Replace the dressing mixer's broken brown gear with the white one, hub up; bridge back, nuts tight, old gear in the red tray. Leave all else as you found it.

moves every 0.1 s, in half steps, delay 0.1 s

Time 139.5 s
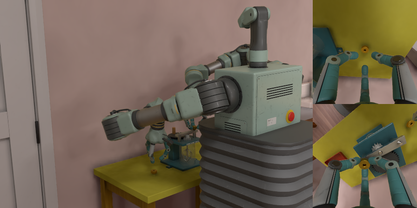C511 R539617703500600500411500545022t500480645i516509646m484510645e605537719 L493643669492598518464514408036t500526645i523487645m478488645e461587598

R504500497500636500500 L493546519473496487500t500501501i501499501m498499501
R504500497500638500500 L497546512482498491500
R504500497500638500500 L497546505489500495500t500497501i498501501m503501501
R504500497500638500500 L500540500496500498500t500495500i496502500m504502500
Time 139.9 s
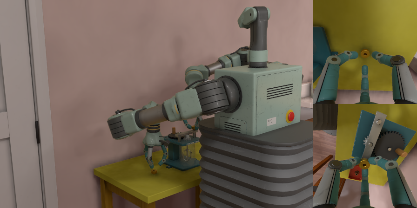C511 R540617703500600500466500594022t500480645i516509646m484510645e606540720 L492651672500600502467501406039t500528647i524486646m476487646e466588605

R504500497500638500500 L501534498t500498500i499501500m502501500
R502500496500638500500 L501520498t500495498i494504498m506504498
R502500496500638500500 Lt500496500i497502500m503502500
R502500496500638500500 Lt500495500i496502500m504502500
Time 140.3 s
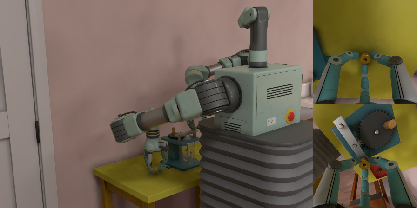C511 R540617703500600500544500590022t500480645i516509646m484510645e606543721 L492657672501600500466500406031t500524646i521488646m480488646e467592606

R502500496500638500500e500538504 Lt500502501i497501501m503502501
R502500496500638500500 Li496502500m504502500
R501500498500638500500t500505498i492495495m507494496 Lt500498499i498501499m502501499
R501500498500638500500 Lt500492498i495503497m506503497
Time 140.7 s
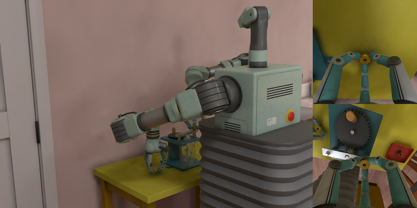C511 R540617703500600500595500530022t500480645i516509646m484510645e607549721 L492658672501600500466500406025t500523647i517490647m483491647e468592606

R501500498500638500500 Lt500489497i491505495m509505495
R499500497500638500500 Lt500491496i489506494m511506494
R499500497500636500500
R501500498502636501500 Li490506495
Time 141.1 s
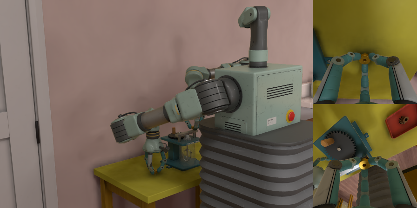C511 R540617702500600500587500451022t500480645i516509645m484509645e607554722 L492658672501600500467500406022t500519647i517490646m484491646e468592606

R500498500502636501500 L501494498t500492497
R500498500500638500500 L501480498i490505495
R500498500500638500500 L500458496502500501500
R500500500500636500500 L498432490505500503500
